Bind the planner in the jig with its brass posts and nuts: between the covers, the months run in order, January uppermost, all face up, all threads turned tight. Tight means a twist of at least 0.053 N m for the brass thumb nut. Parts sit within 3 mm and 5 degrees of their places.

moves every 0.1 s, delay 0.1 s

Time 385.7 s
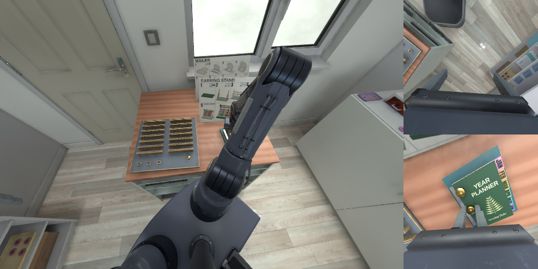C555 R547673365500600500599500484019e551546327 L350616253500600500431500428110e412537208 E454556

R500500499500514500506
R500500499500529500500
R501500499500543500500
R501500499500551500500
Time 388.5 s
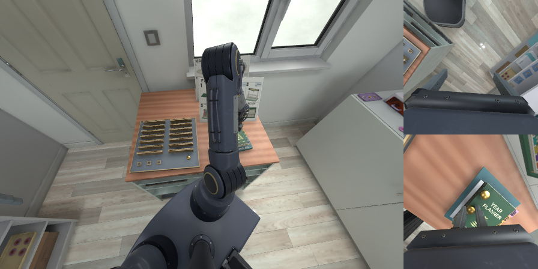C555 R547673365500600500561500580020e515549338 L350616253500600500431500428110e412537208 E454556

R501500499500555500500
R500500499500556500500
R501500499499557500500
R501500499499555500500
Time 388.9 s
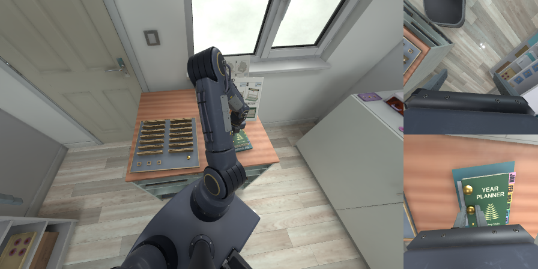C555 R547673365500600501599500511020e506553341 L350616253500600500431500428110e412537208 E454556

R501500499500548500500
R501500499500537499500
R500500499500521500500
hold
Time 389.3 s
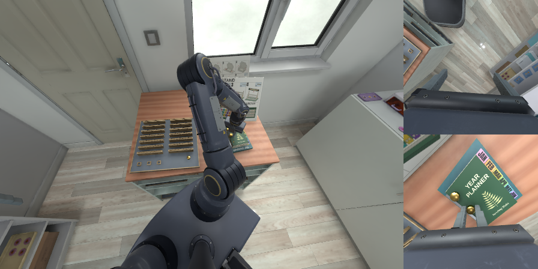C555 R547673365500600500587500450020e498558344 L350616253500600500431500428110e412537208 E454556

R501500499500501500500
hold
R501500499500500500510
hold
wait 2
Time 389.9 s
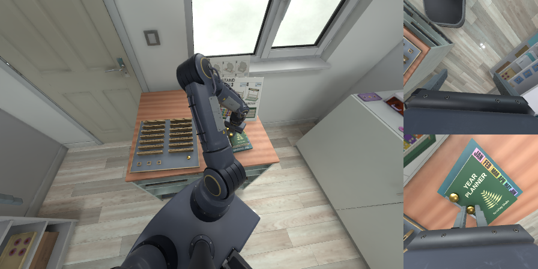C555 R547673365500600500585500448021e497559344 L350616253500600500431500428110e412537208 E454556

R500500499
hold
R500500499500497500500
R501500499500486500500
R501499500500472500500
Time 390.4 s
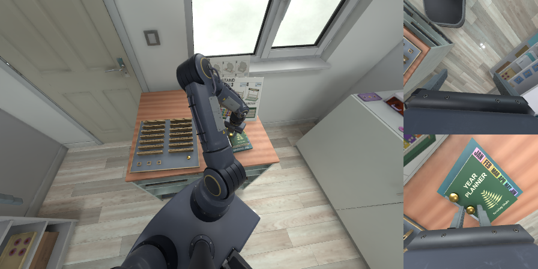C555 R547674365500600500586500449030e497559344 L350616253500600500431500428110e412537208 E454556

R501499500500458500500
R500499499500449500500
R500499499500445500500
R500499499500443500500
